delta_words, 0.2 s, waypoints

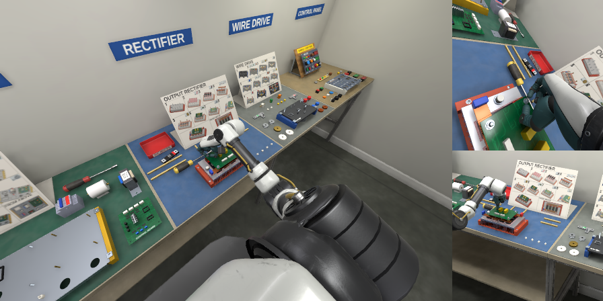R -89 616 514, -7 100 2, -96 -8 26, 8, tips 17 29 106, 18 62 108, 7 44 68, -10 41 61, -22 41 55. Base. Head -39 48. Camera 698, 0 75 67, 100 0 0

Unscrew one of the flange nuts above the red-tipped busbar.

R right 1 up 3 near 1 cw 25 close 1t500501500i500501500m500500502r500500502l500500501 B500500500
